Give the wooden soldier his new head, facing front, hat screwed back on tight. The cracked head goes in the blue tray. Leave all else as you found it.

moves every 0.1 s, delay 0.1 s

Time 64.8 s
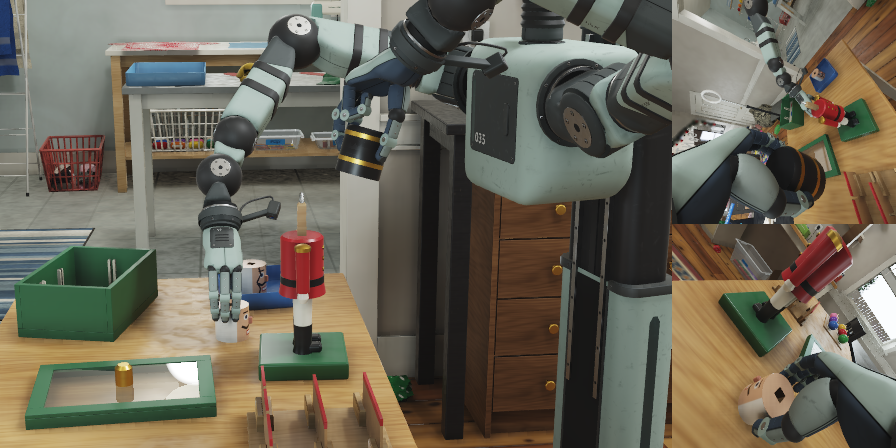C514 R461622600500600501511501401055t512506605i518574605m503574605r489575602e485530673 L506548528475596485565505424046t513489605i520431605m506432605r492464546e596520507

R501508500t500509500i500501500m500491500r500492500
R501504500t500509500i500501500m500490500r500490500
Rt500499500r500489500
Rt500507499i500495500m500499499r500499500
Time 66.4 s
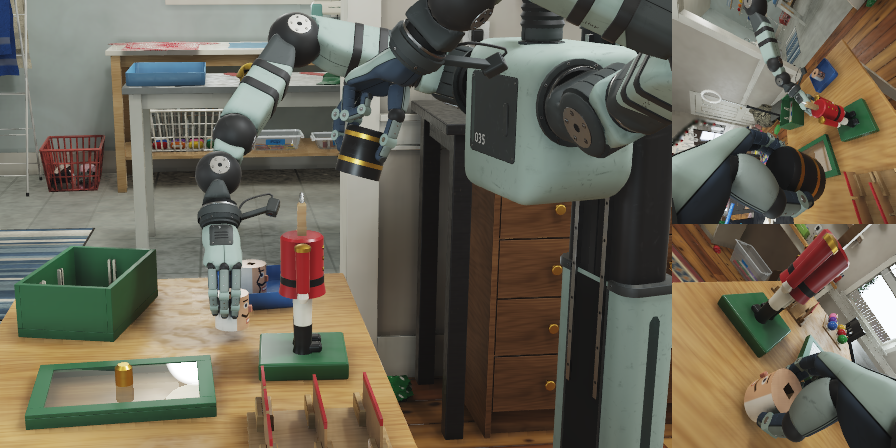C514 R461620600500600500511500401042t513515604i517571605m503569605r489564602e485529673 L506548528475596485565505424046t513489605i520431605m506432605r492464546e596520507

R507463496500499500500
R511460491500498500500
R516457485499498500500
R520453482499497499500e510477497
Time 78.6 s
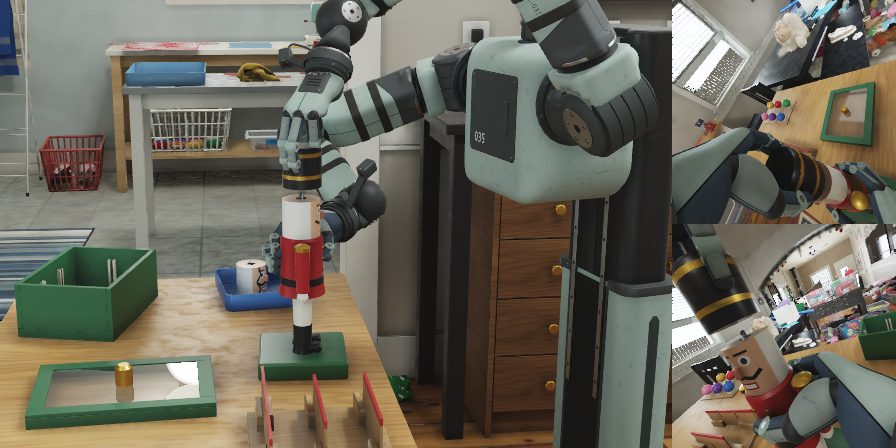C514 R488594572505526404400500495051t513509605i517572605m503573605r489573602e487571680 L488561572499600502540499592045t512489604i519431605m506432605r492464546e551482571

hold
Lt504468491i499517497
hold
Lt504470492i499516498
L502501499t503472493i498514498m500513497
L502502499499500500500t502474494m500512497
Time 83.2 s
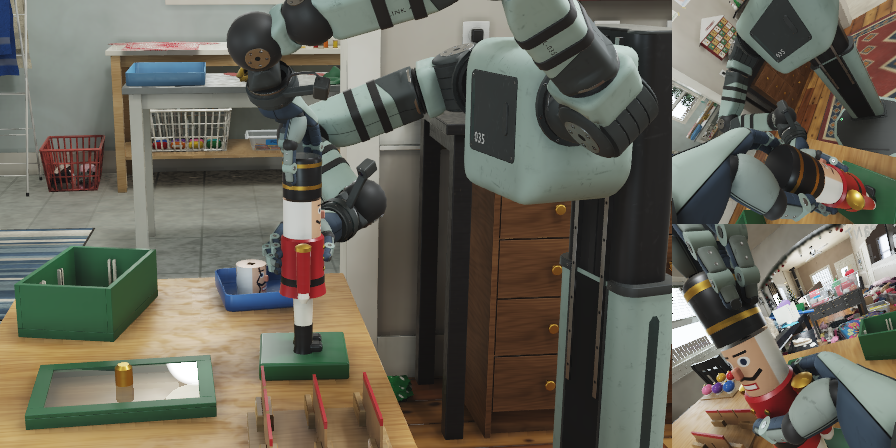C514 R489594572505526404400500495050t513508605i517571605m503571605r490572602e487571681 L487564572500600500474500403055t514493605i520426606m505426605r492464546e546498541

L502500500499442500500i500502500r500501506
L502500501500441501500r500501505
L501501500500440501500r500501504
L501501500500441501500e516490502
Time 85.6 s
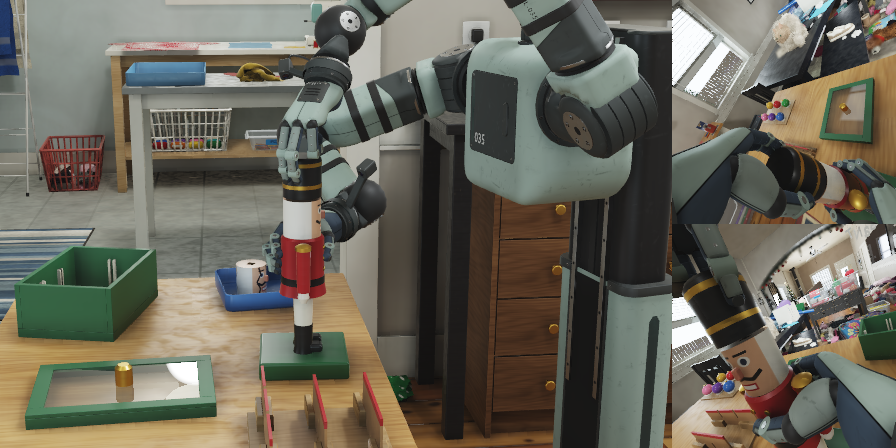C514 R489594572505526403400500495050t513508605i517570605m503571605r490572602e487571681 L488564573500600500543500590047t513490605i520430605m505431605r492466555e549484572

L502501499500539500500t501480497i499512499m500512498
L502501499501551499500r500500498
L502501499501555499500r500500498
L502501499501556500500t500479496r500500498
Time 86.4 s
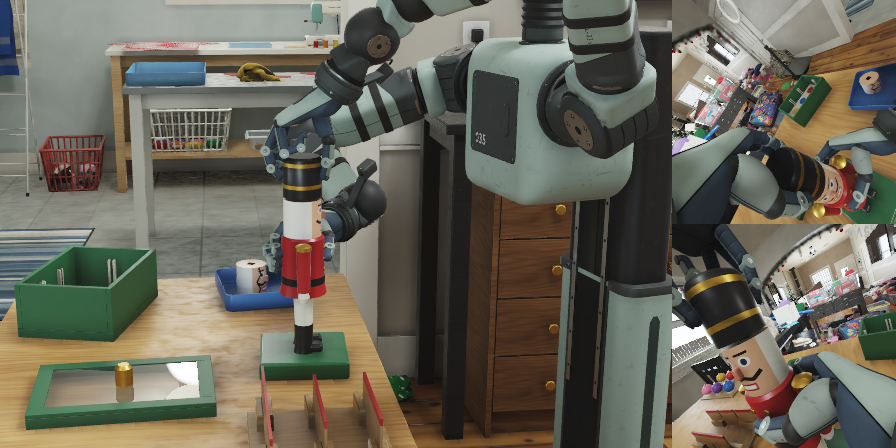C514 R489594572505526404400500495050t513508605i517570605m503571605r490572602e487571681 L488564572501600500594499465045t512489605i520432605m505432605r492466550e568490532

L501501500501557500500t502479496r500499498
L501501500501557500500
L501501500500557500500
L502501500500557500500
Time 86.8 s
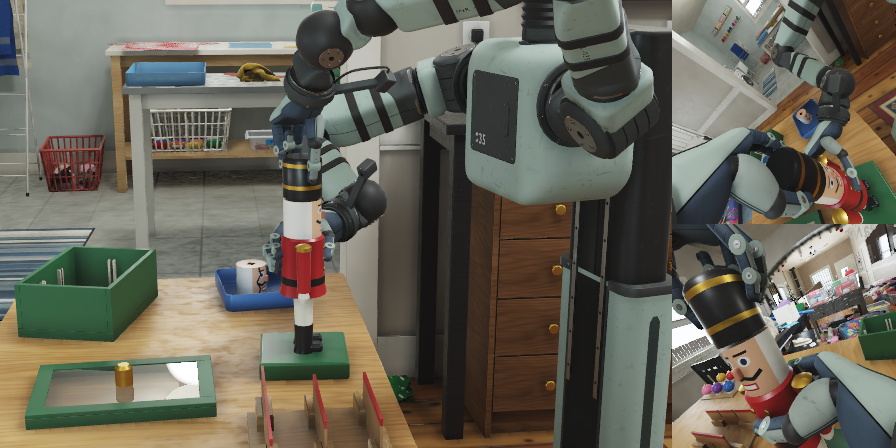C514 R489594572505526404400500495050t513508605i517570605m503571605r490572602e487571681 L487564572500600500545500411045t513490605i520432605m505432605r492465548e562497527

L502501500500557499500r499499499
L502501499500556499500
L502501499500556499500
L502501499500554500500
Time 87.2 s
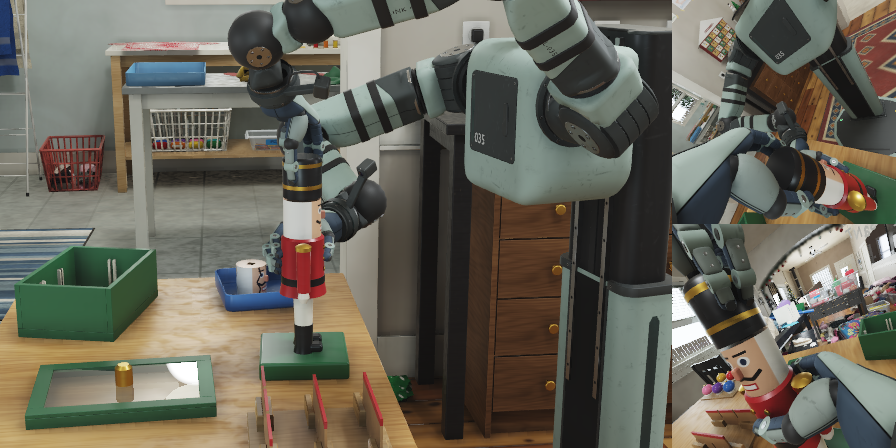C514 R489594572505526403400500495050t513508605i517570605m503571605r490572602e487571681 L487564572500600500462500407045t514489605i520432605m505432605r491464547e546498540

L502500499500544500500
L502500499500532499500t500484498i499508499m500508498
L502501498500517500500t500495500i500503500m500503500
L502501498500506500500t500501500i500499500m500499500
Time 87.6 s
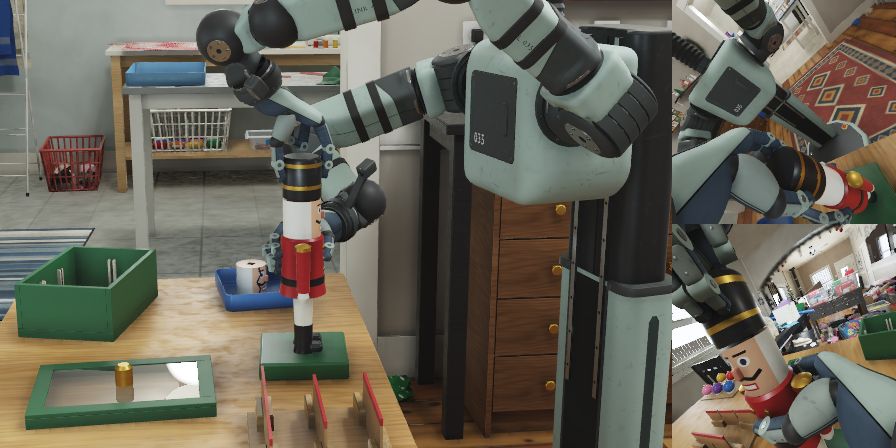C514 R488594572505526403400500495050t513508605i517570605m503571605r490572602e487571680 L487564572501600500411501454046t514489605i520431605m505432605r491464547e536499556

hold
L502501499499496500500t500501500i500499500
L502501500499479501500m500499500
L502501500500461501500t501503500i500497500m500498500
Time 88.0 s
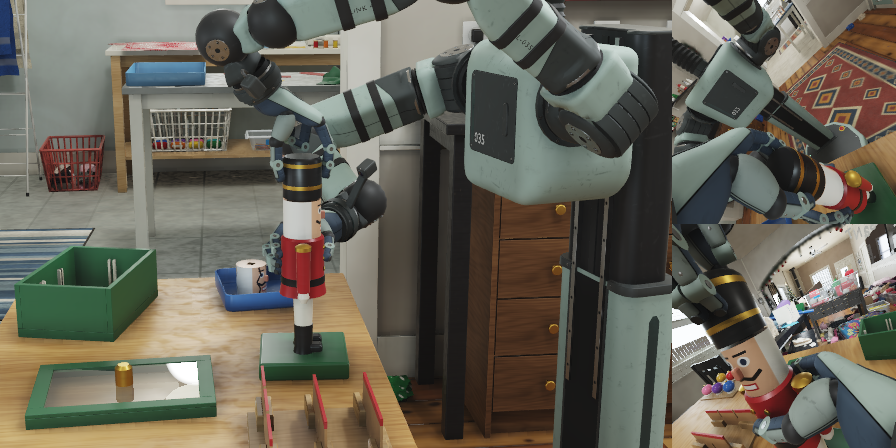C514 R489594572505526403400500495050t513508605i517570605m503571605r490572602e487571680 L487564572500600499413500451049t513491605i520429606m505430606r491464547e536499557

L503500499500449501500t501503500i500497500m500497500
L503500499500444500500m500498500
L502500500500442500500t499501500i499500500r500501504e535502456
L502501500500441501500i500501500r501502505
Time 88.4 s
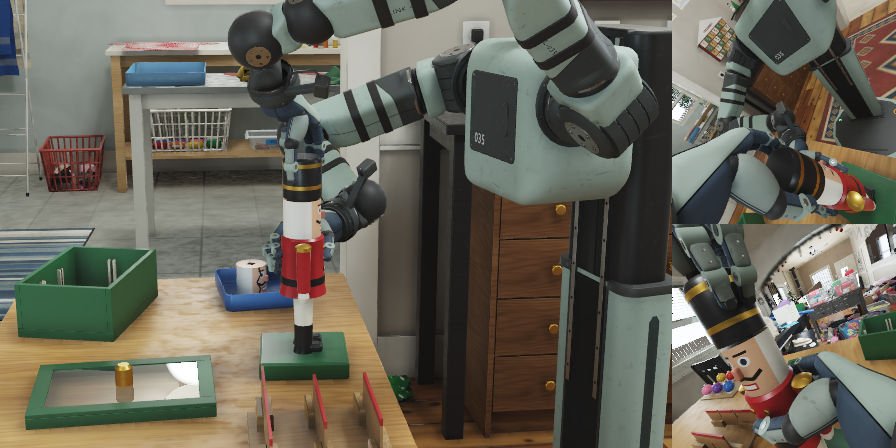C514 R489594572505526404400500495050t512508605i517570605m503571605r490572602e487571681 L487564572501600500472500404055t514494605i520426606m505427606r491464547e546497541

L502501500499441501500m500501500r501502506
L502500500499441501500i500501500r500501505
L501500500500441501500r500500504
L501501500500441501500
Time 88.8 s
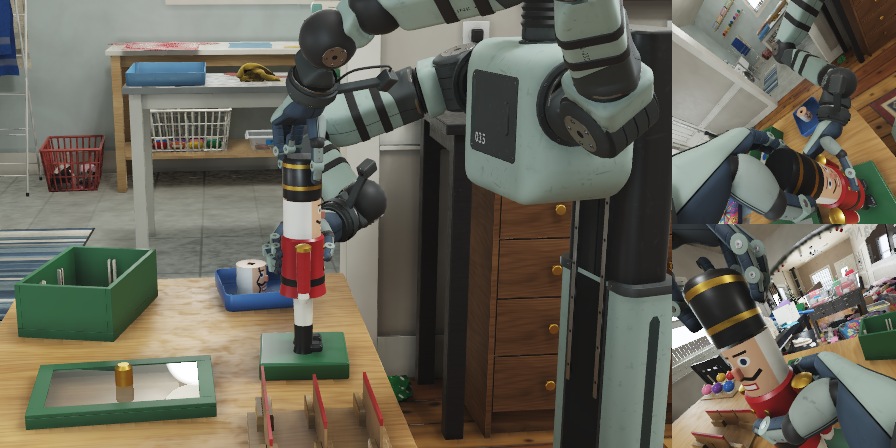C514 R489594572505526404400500495050t513508605i517570605m503571605r490572602e487571681 L488564572501600499558499418054t513494605i520428606m505428606r492466554e563497527

L501501500499440501500e505482516
L500501500499440501500
L500501500499441501500
L501500500499441501500
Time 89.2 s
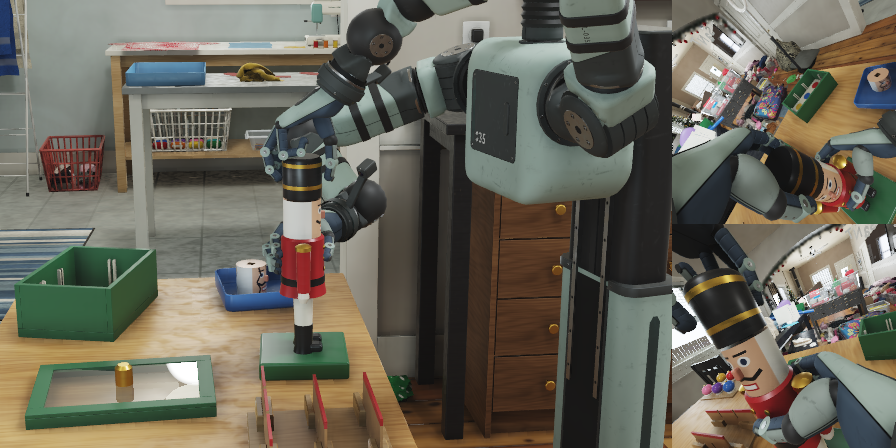C514 R489594572505526404400500495050t512508605i517570605m503571605r490572602e487571681 L488564572501600499598499483054t513494605i520428606m505428606r492466555e567490533

L501500500500440501500
L501500500500441501500
L501501500499446501500
L501501500499453501500e469510545
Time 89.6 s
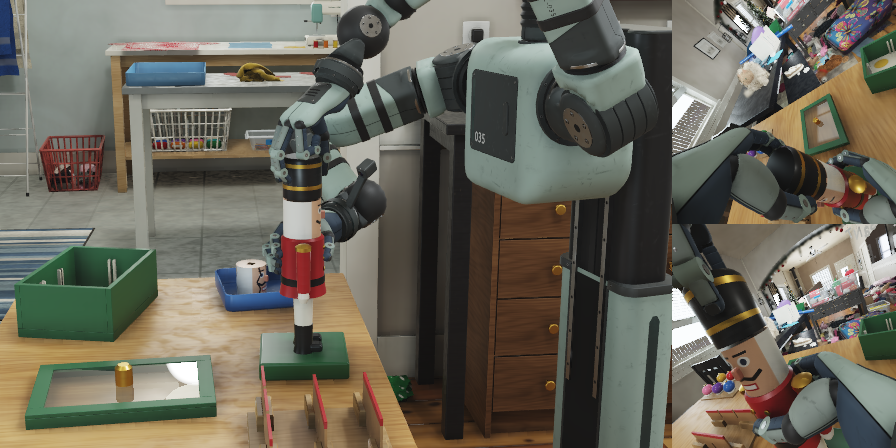C514 R489594572505526403400500495050t513508605i517570605m503571605r490572602e487571681 L488564572500600500569500572054t513494605i520428606m505428606r492466555e557481560

L502501500500472500500
L502502500500490500500
Rm501489499r499495500
hold
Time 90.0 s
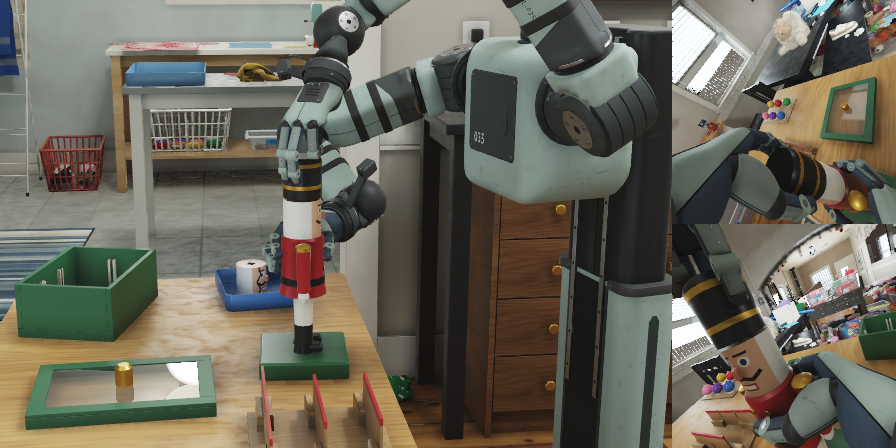C514 R489594572505526403400500495050t512508605i517570605m503571605r490572602e487571680 L488564573500600499539501592054t513494605i520428606m505428606r492466555e549484572

Lt500499500i500501500m500502500
Lt500495500i500505500m500505500
L502500500501500500500t500492500i500508500
Lt499490500i500504500m500502500
Lt500497500i500501500m500503499
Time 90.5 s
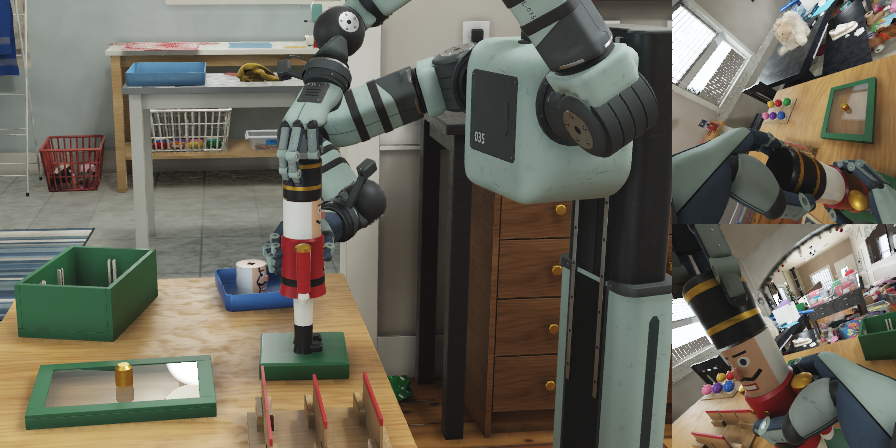C514 R489594572505526404400500495050t512508605i517570605m503571606r489572602e487571681 L488564573500600500539500592049t513491605i520430606m505430606r492466555e549484572

Lt500490499i499505499m500507498r500500498
L502500499500502500500t501483497i499510499m500511497
L502500499500512500500t501482497i499511499r500500497
L502500499500525500500t501480497i499512499m500512498
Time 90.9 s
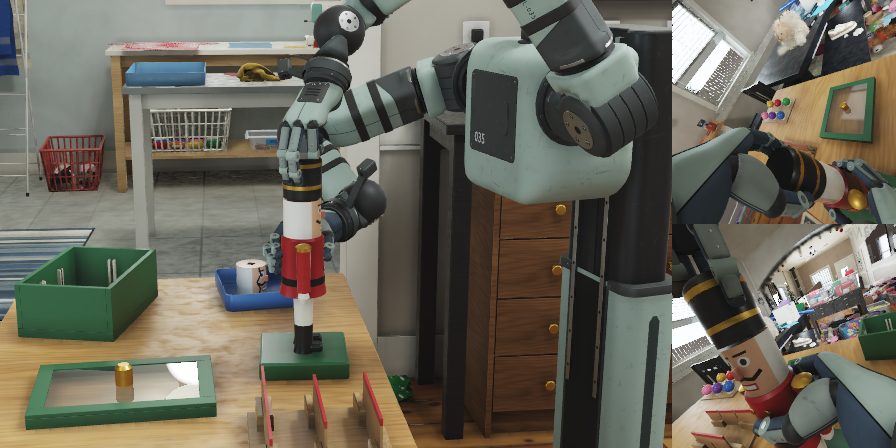C514 R489594572505526404400500495050t513508605i517570605m504571606r489572602e487571681 L488564573500600500540500592047t513490605i520430605m505431605r492466554e549484572

L502500499501540500500m500512498r500500498
L502501499501551500500r500500498
L502501499501555500500t501480496r500500498
L502501500501556500500
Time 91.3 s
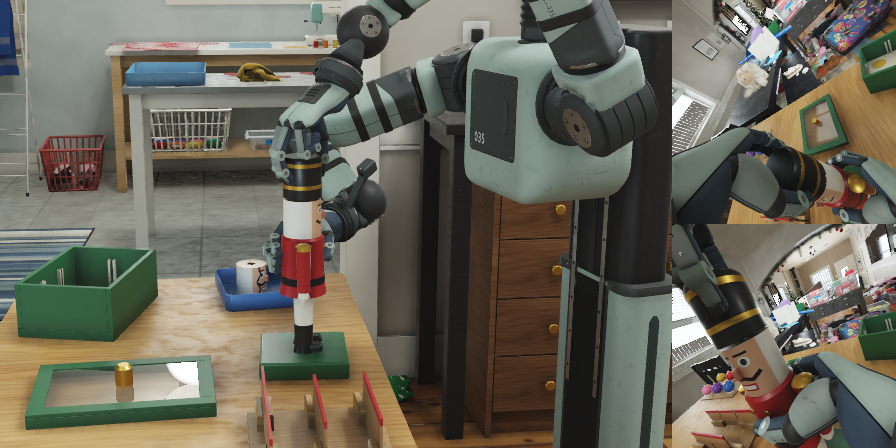C514 R489594572505526404400500495050t512508605i517570605m504571606r489572602e487571680 L488564572501600500583499556045t513489605i520431605m504432605r492466551e558481556

L501501501501557500500r500500498e521527439
L501501501501557500500
L501501500501557500500
L501500500500557500500r500499498
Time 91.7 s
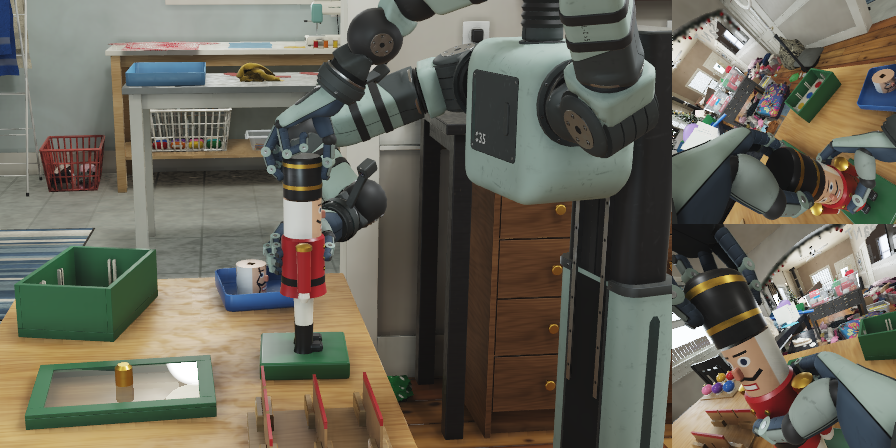C514 R489594572505526404400500495050t512508605i517570605m504571606r489572602e487571681 L488564572501600500597499476045t513490605i520431605m504432605r492466549e567491531

L501500500500557500500
L501500500500557500500
L502500500501557500500
L502500500501557500500r500499499
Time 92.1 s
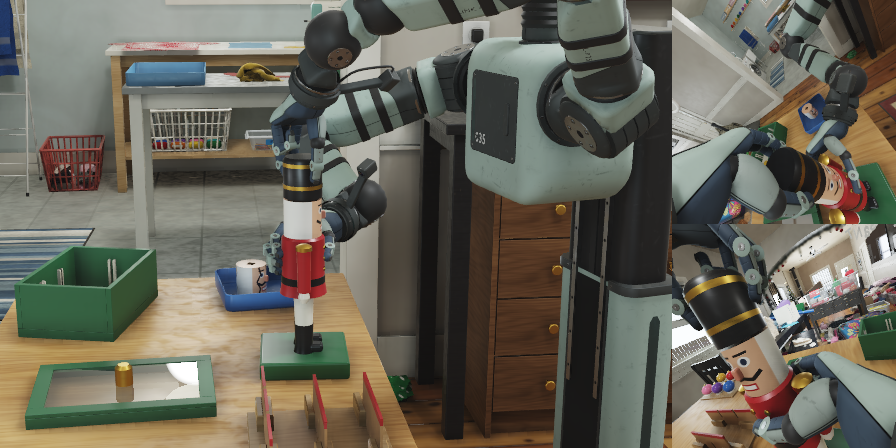C514 R489594572505526404400500495050t512508605i517570605m504571606r489572602e487571681 L487564572500600500545500411045t513490605i520432605m504433605r492465547e562498527

L502500500500557500500
L502500500500557500500
Rm500489498r501495500 L502500500500556500500
L502501499500554500500
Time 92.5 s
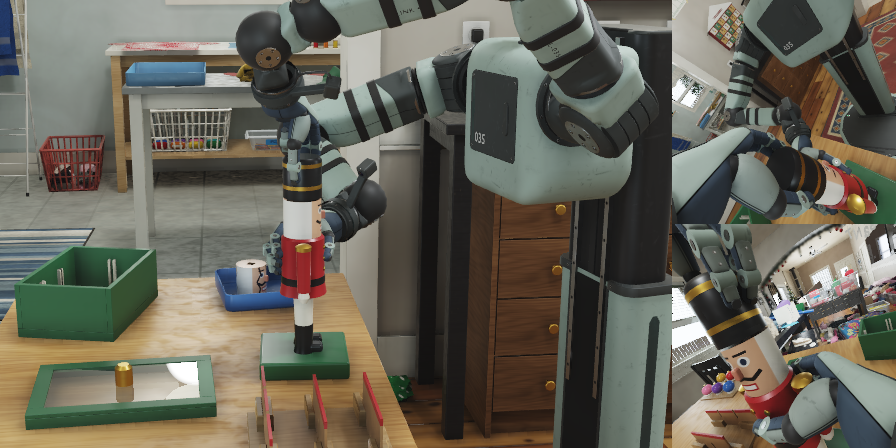C514 R489594572505526404400500495050t513508605i517570605m504571606r489572602e487571681 L487564572500600500462500408045t514490605i520432605m504433605r492464547e546498540

L503500499500545499500
L502500499500532499500t499484498i499508499m501508498
L502500499500517500500t500495500i500503500m500503500
Lt500501500i500499500m500499500
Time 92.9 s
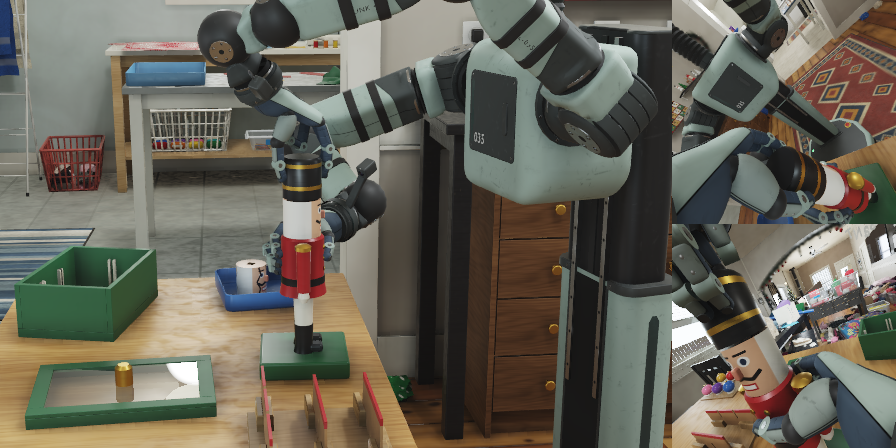C514 R488594572505526403400500495050t513508605i517570605m503571606r489571602e487571680 L487564572500600501415501447045t514490604i520432605m504432605r492464547e536499556

hold
L502501499500496500500t500501500i500499500m500499500
L502501499500480500500
L502501499499462500500t500503500i500497500m500498500
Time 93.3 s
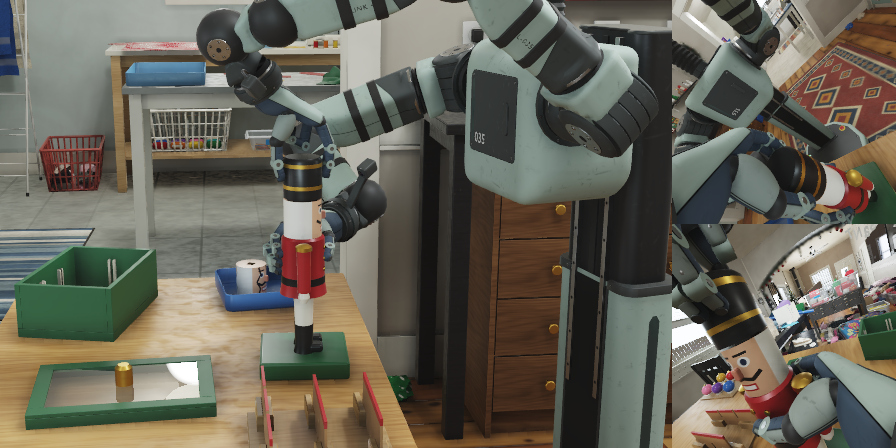C514 R489594572505526404400500495050t513508605i517570605m503571606r489572602e487571681 L487564572500600500411501454049t514492605i520430605m504430606r492464547e536499557

L502501499499449500500t500503500m500497500
L502501500500443501500
L503500500500441501500t500501500i499500500r500501503e536503454
L503500500500441500500t499500500i500501500r500501504
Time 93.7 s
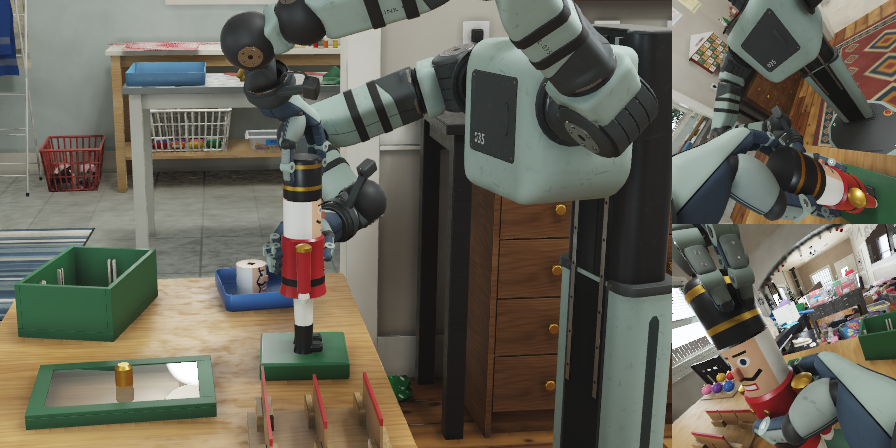C514 R489594572505526404400500495050t513508605i517570605m503571606r489571602e487571681 L487564572500600500463500407055t514494605i520427605m504428606r492464547e546497541

L502501499500442500500t499499500i500501500m501500500r500500505
L501501500500441501500r500501505
L501500501499441501500r500501504
L501500500499441500500r500501504
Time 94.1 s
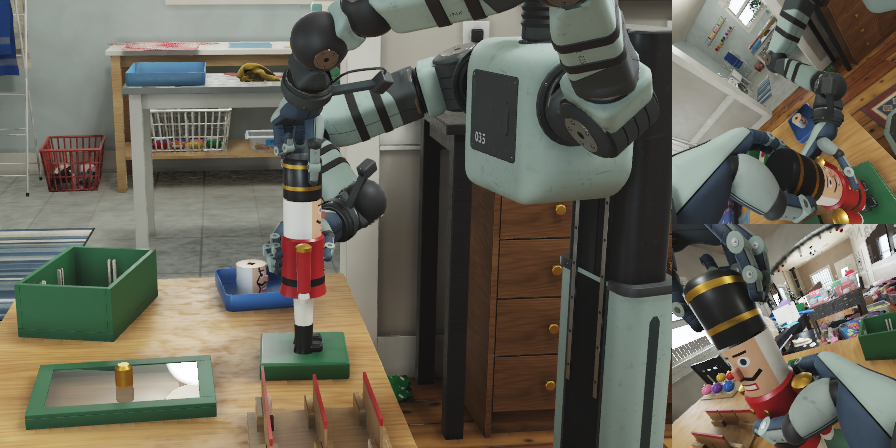C514 R489594572505526404400500495050t513508605i517570605m503571606r489572602e487571681 L488564572501600500548500413054t513494605i520428605m505427606r492465552e563499525

L501500500500441500500
L501501500500441501500e493476531
L500501500499441501500
L500501499499440501500
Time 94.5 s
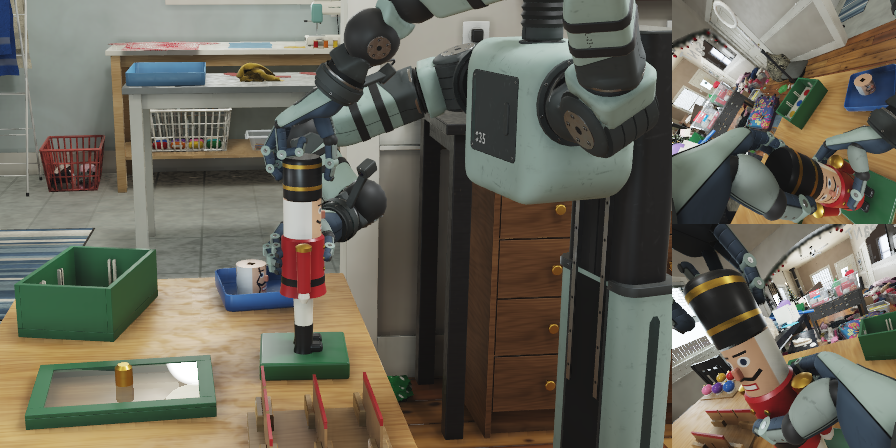C514 R489594572505526404400500495050t513508605i517570605m503571606r489572602e487571681 L488564573501600500598499482054t513494605i520428605m505427606r492466555e567491532

L501500500499440500500
L501500500499441500500e466492565
L501501500499445501500
L501502500500453501500
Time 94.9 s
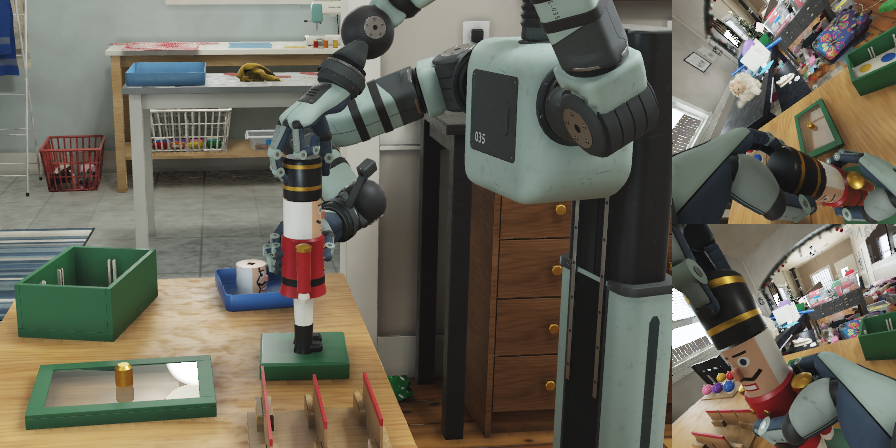C514 R489594572505526403400500495050t513508605i517570605m503571606r489572602e487571681 L488564572501600500583499556054t513494605i520428605m505427606r492466556e556482559

L502502500500471500500e484505532
L502501500
hold
hold
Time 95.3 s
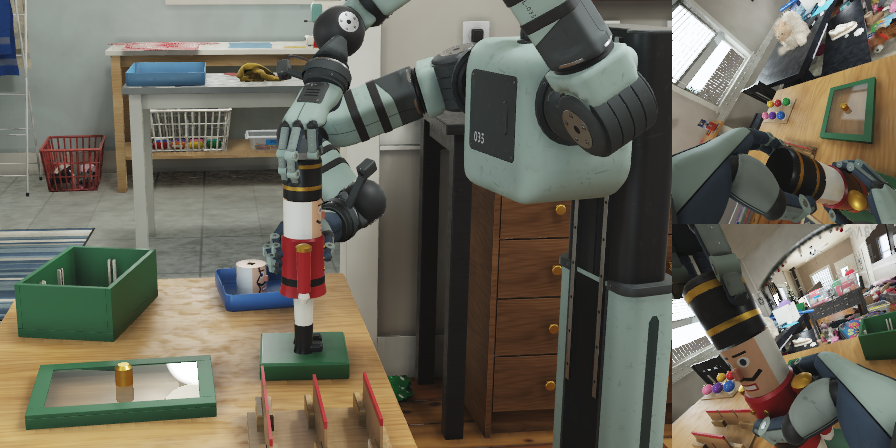C514 R489594572505526403400500495050t512508605i517570605m503571606r489571602e487571680 L488564573500600500540500592054t513494605i520428605m505427606r492466556e549483572

L502501499t500499500i500501500m500502500
Lt500495500i500505500m500505500
Lt500492500i500508500m500509500
Lt500491500i500504500m500506500
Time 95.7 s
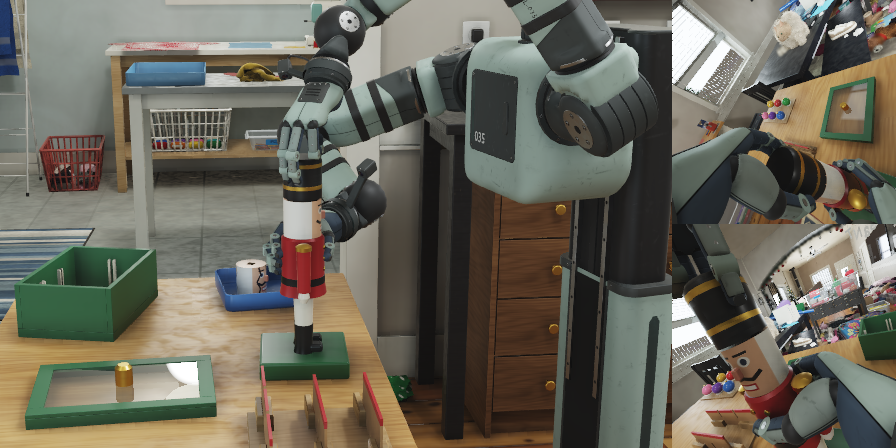C514 R489594572505526404400500495050t513508605i517570605m503571606r489571602e487571681 L488564573500600500540500592052t513493605i520429605m505429606r492466556e549483572

Lt500499500i499500500m500501499
L502501500501502501500t500492499i499503499m500504498r500500499
L502501500501511500500t501484498i499508499m500508498r500500497
L502501499500524500500t501480497i499511499m500511498
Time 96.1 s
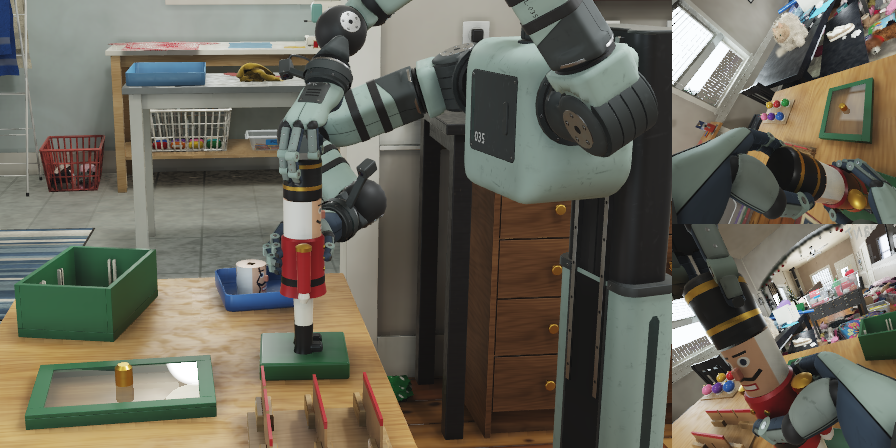C514 R489594572505526404400500495050t513508605i517570605m503571606r489571602e487571681 L488564573500600501543500590047t513490605i520430605m505431605r492466555e550483572

L502501499500539500500
L502501499501551500500t501480496i499512499m500512497r500500498
L502501499501556500500r500500498
L502501500501556500500r500500498
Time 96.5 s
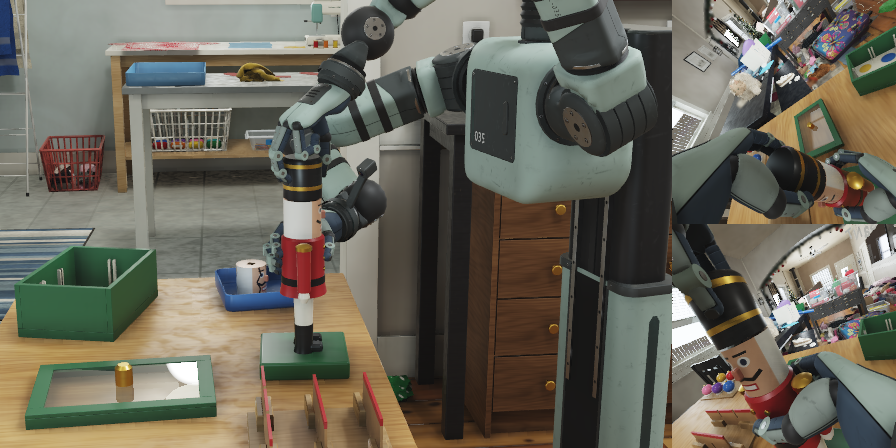C514 R489594572505526404400500495050t512508605i517570605m503571606r489571602e487571680 L488564572500600500588499548046t513489605i520431605m505431605r492466552e558481557

L501501501500557500500r500500498e520527439
L501501501500557500500
L501501500501557500500m500511498r500500498
L502501500501557500500
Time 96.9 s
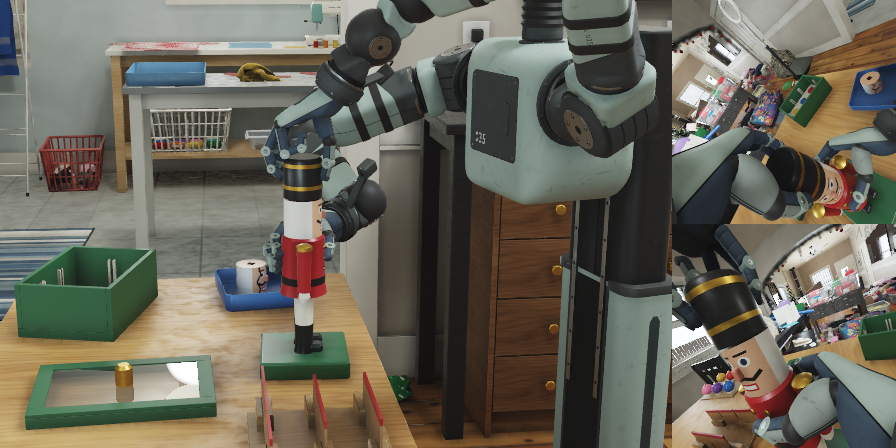C514 R489594572505526404400500495050t512508605i517570605m503571606r489571602e487571681 L488564572500600500597500476046t512489604i520431605m505432605r492466550e567491531

L502501500500557500500
L501501500500557500500t502479497i500510499r500499498
L501501500500557500500
L502501500500557500500
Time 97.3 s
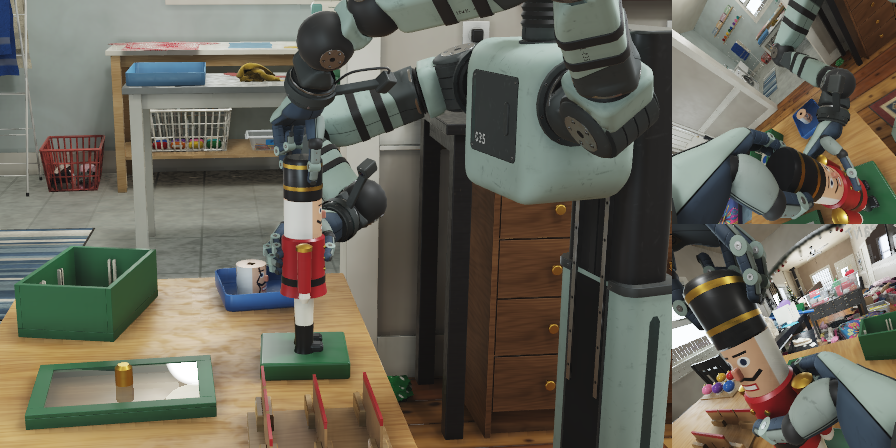C514 R489594572505526404400500495050t512508605i517570605m503571606r489571602e487571681 L487564572500600500536500407046t512490604i520432605m505432605r492465548e562498527

L502501500500557500500
L502501499501557500500
L502501499500556500500
L502501499500554500500
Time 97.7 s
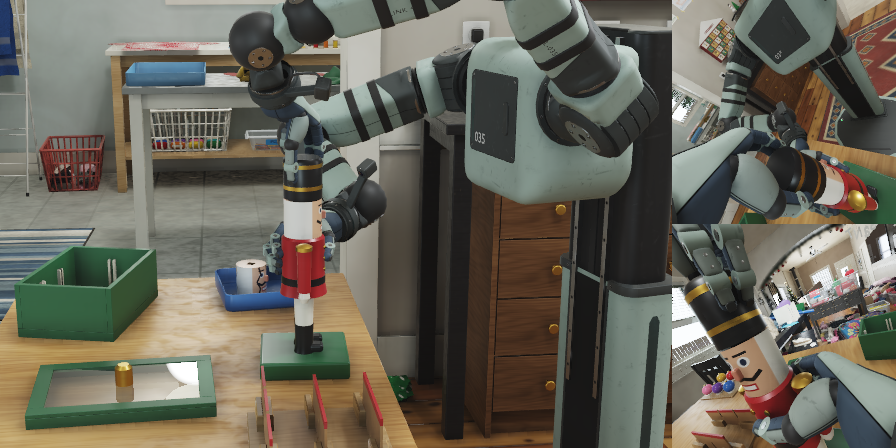C514 R489594572505526404400500495050t512508605i517570605m503571606r489571602e487571681 L487564572500600501462500407046t513490605i520432605m505432605r492465547e546498540

L502501499500545499500
L502501499500532499500t501484497i499508499m500508498r500499500
L502501498500517500500t500495500i500503500m500503500
Lt500501500i500499500m500499500r500501500
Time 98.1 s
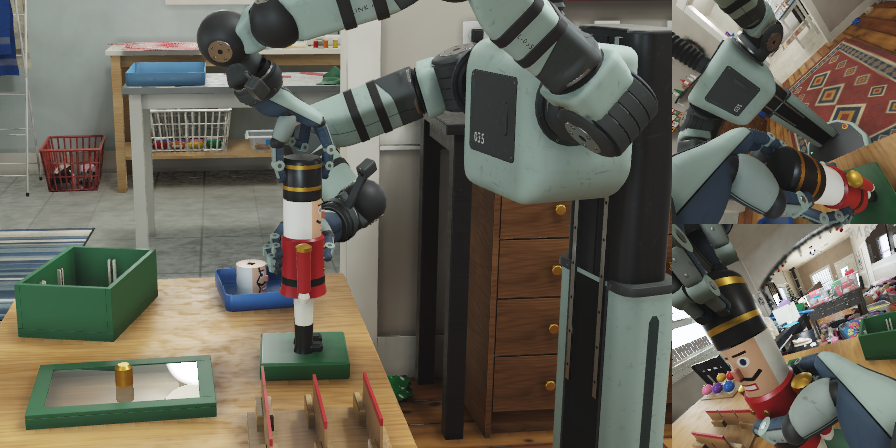C514 R489594572505526403400500495050t512508605i517570605m503571606r489571602e487571680 L487564572500600501411500454046t513490604i520431605m505432605r492464547e536499556

Lr500501500
L502501499500496500500t500501500i500499500
L502501500500480500500t500501500m500499500
L502501500500461500500t500503500i500497500m500498500
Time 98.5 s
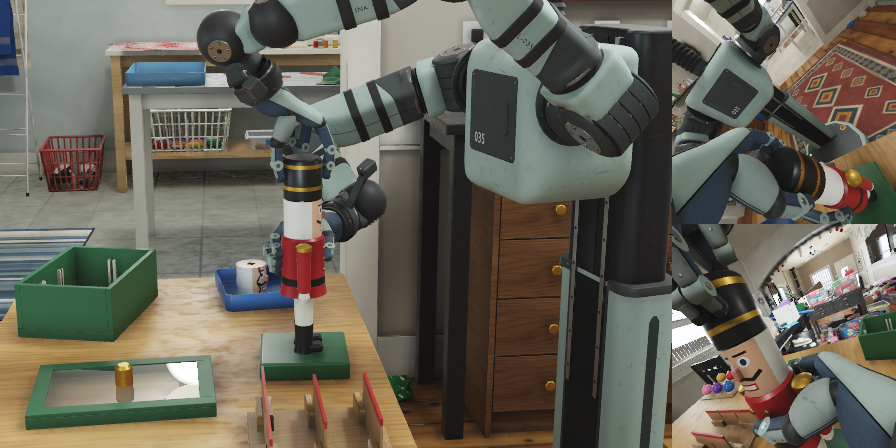C514 R489594572505526404400500495050t512508605i517570605m503571606r489571602e487571680 L487564572500600500413500450050t512492605i520429605m505430606r492465547e536499557

L503500499500449500500t501503500m500497500
L503500499500444501500i500498500m500498500
L502500500500441501500t500501500i500501500r500501504e536503455
L502500500500441500500
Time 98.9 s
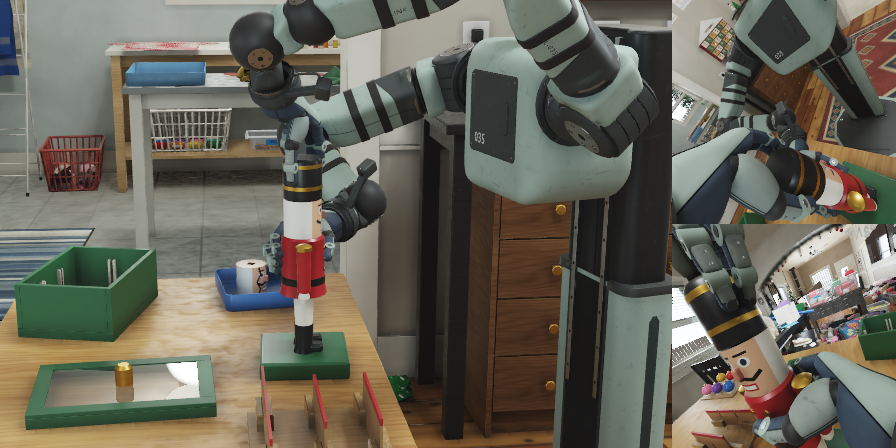C514 R489594572505526404400500495050t512508605i517570605m503571606r489571602e487571681 L488564572500600500473500404055t513494605i520427605m505427606r492465547e546497540

L502501500500441500500t500499500r500501505
L501501500500441500500t500499500m500501500r500500505
L501500500500441500500r500500504
L501500500499441500500r500500503
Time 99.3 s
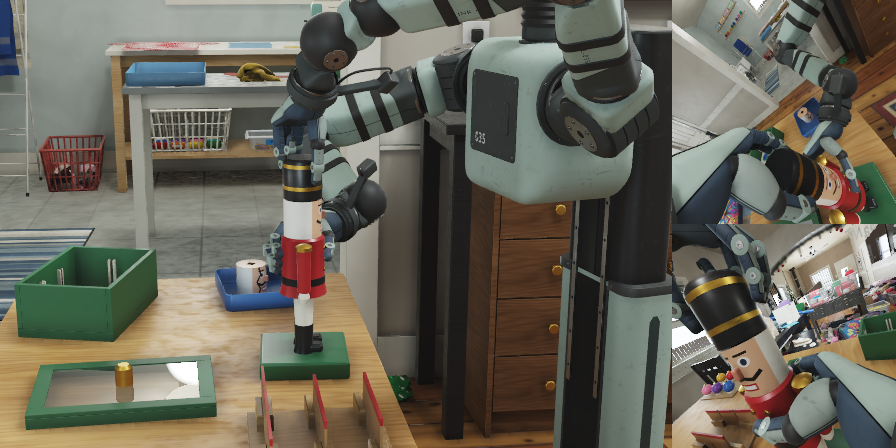C514 R489594572505526404400500495050t512508605i517570605m503571606r489571602e487571681 L488564572501600500558500419054t513494605i520428605m505428606r492466553e563498526

L501501500499441501500
L501501500499441501500e493476531
L501501500500440500500
L500501500500440500500i499500500
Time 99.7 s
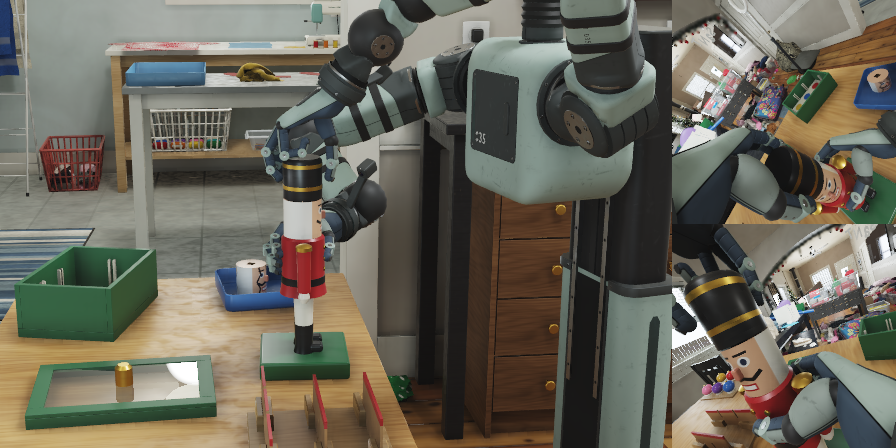C514 R489594572505526404400500495050t512508605i517570605m503571606r489571602e487571681 L488564572501600500600499494054t513494605i521428605m505428606r492466555e567490532

L500500500499441501500
L501500500499442501500
L502501500500445501500
L502501500500453500500
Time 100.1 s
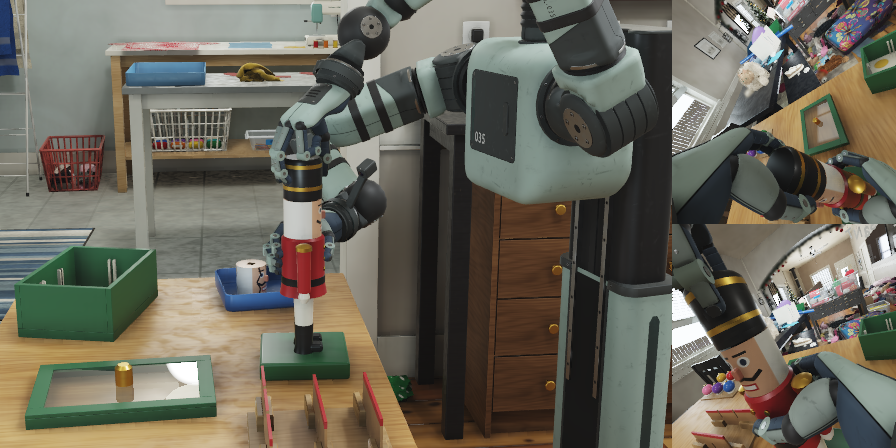C514 R489594572505526403400500495050t512508605i517570605m503571606r489571602e487571681 L488564572500600500569500573053t513494605i520428605m505428606r492466555e556481559

L501501500500472500500
L501502500500490500500
hold
hold
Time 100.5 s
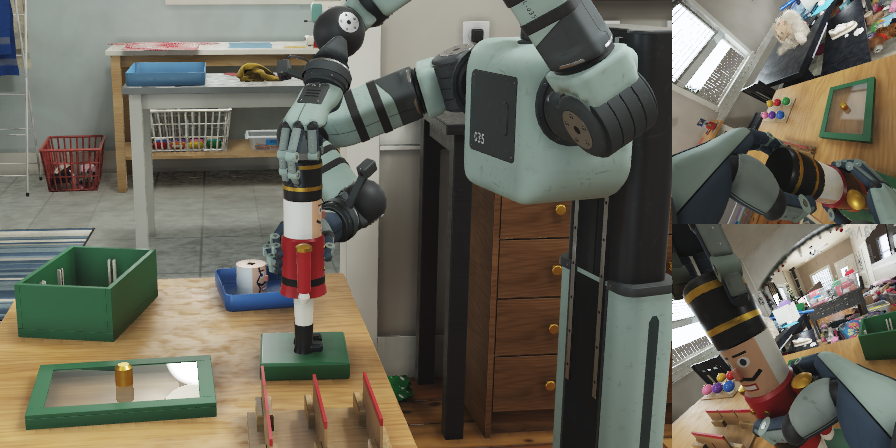C514 R489594572505526403400500495050t512508605i517570605m503571606r489571602e487571680 L488564573500600500539500592053t513494605i520428605m505428606r492466555e549484572

L502501499t500499500i500501500m500502500
Lt500495500i500505500m500505500
L502500499t500492500i500508500m500505500
Lt500495500i500501500m500500499
Lt500497500i500501500m500502499
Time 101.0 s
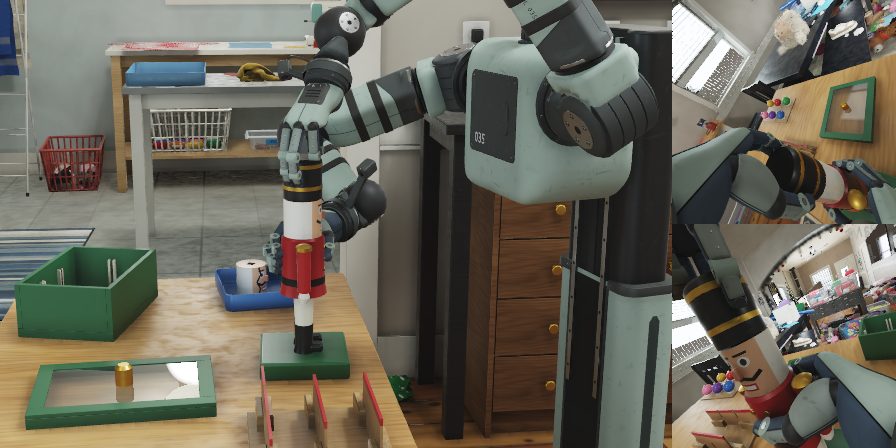C514 R489594572505526404400500495050t512508605i517570605m503571606r489571602e487571681 L488564572500600500539500592048t513491605i520430605m505430606r492466555e549484572

L502501500500502501500t500489499i500505500m500506499r500500498
L502501499500512501500t501482497i499510499m500511498
L502501499500525500500t501480497i499511499m500511498r500500497
L502501499500539499500t501479497i499511499m500512498
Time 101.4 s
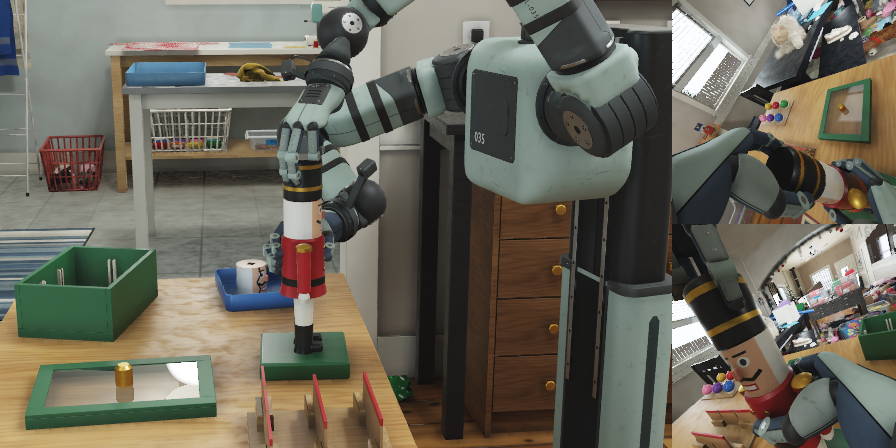C514 R489594572505526404400500495050t512508605i517570605m503571606r489571602e487571680 L488564573500600500543500590047t513490605i520430606m505431605r492466554e551483570

L502501499500550499500i499511499r500500498
L502501499501556500500r500500498
L502501500501557500500t500480496r500500498
L502501500501557500500
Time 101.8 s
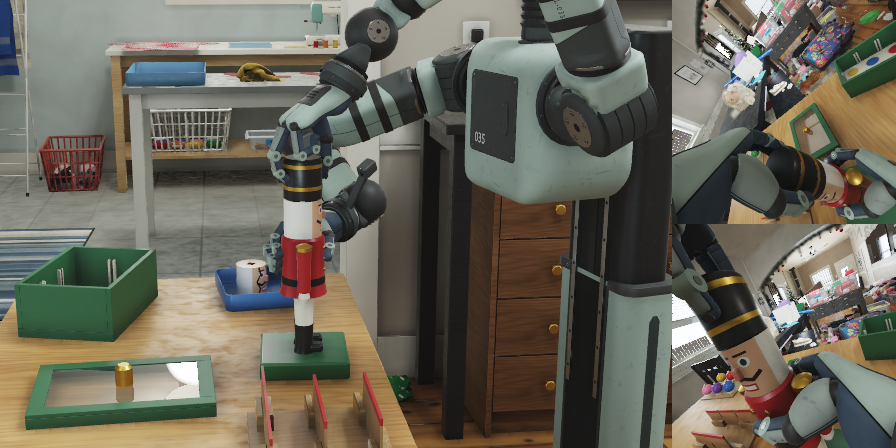C514 R489594572505526404400500495050t512508605i517570605m503571606r489571602e487571681 L488564572501600500588500548046t513489605i520431605m505431605r492466552e561482550

L502501501501556500500r500500498
L501501501500557500500
L501501500500557500500
L501501500500557499500t503480497r500499498
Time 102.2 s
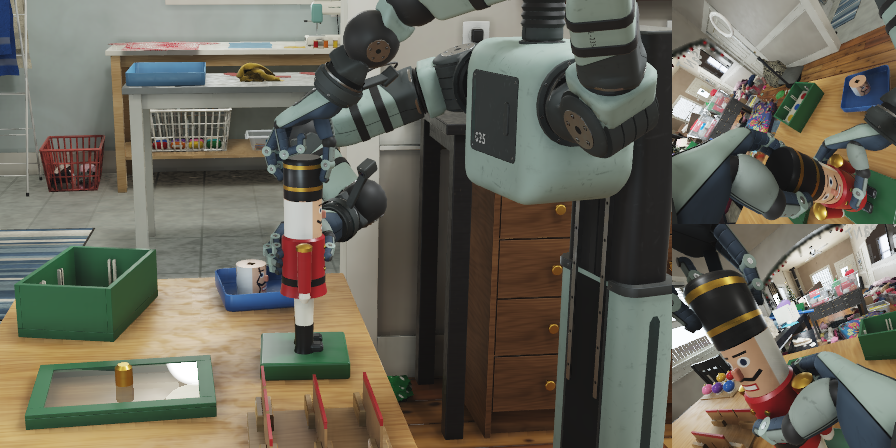C514 R489594572505526404400500495050t512508605i517570605m503571606r489571602e487571681 L488564572500600500594500466046t512489604i519431605m505431605r492466550e568493529

L502501500500557499500
L502501500500557500500
L502501499500557500500
L502501499500557499500t502479496r500499499
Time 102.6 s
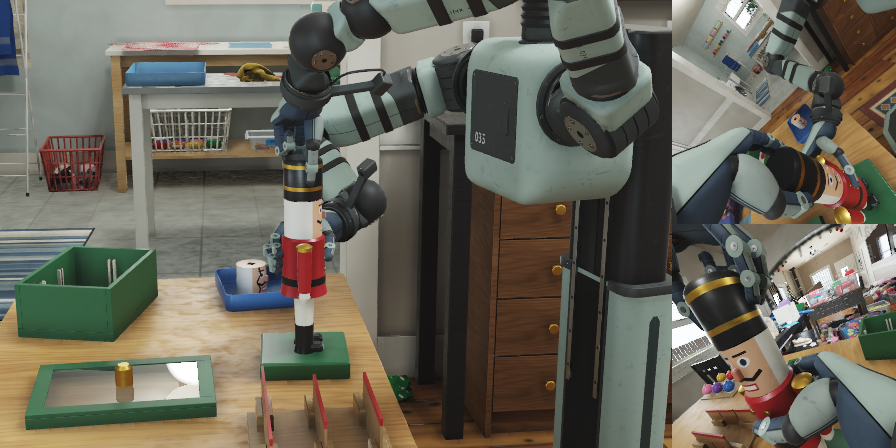C514 R489594572505526404400500495050t512508605i517570605m503571605r489571602e487571681 L488564572500600500526500403046t513490605i519432605m505432605r492465547e559497529

L502501499500557499500
L503501499500556499500
L503501499500554500500
L503500499500545500500
